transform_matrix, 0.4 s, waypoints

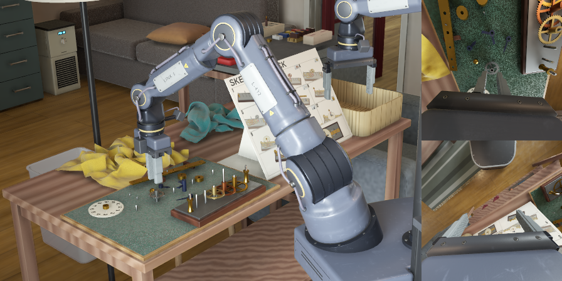R 443 -42 1048, 0 0 -100, 0 100 0, 110. L 465 484 881, 0 0 -100, -95 -30 1, 22. Base. Camera -1151 777 1632, 89 -25 -37, -28 -96 -4
right matrix: -1.000 0.000 -0.002 0.443 0.000 1.000 -0.001 -0.042 0.002 -0.001 -1.000 1.048; gripper: 0.110
left matrix: 0.297 -0.955 -0.005 0.465 -0.955 -0.297 -0.002 0.484 0.000 0.005 -1.000 0.881; gripper: 0.022
base: 0.000 0.000 0.000

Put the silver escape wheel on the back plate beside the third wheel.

right matrix: -1.000 0.000 -0.001 0.443 0.000 1.000 -0.001 -0.042 0.001 -0.001 -1.000 1.048
left matrix: 0.285 -0.959 0.000 0.465 -0.959 -0.285 0.006 0.483 -0.006 -0.002 -1.000 0.844
